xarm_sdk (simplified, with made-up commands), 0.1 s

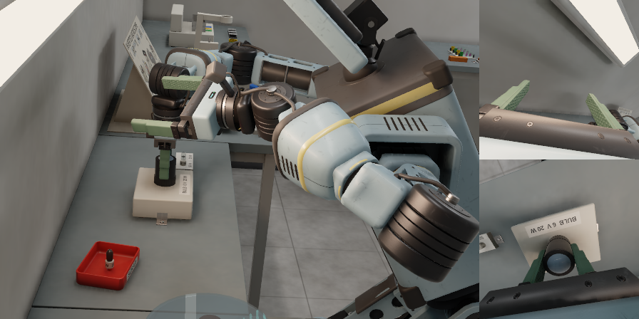R 528 -54 88, 0 0 -100, -7 100 0, 46. L 501 288 355, 94 -31 -13, -24 -90 36, 110. Camera 336 1323 698, 2 -92 -38, -99 -6 9
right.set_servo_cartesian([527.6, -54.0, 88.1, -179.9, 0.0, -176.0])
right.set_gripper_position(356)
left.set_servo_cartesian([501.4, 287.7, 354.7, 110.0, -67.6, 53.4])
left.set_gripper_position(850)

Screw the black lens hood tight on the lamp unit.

right.set_servo_cartesian([527.6, -54.0, 88.1, -179.9, 0.0, -203.5])
right.set_gripper_position(214)
left.set_servo_cartesian([501.4, 287.8, 354.5, 110.0, -67.5, 53.4])
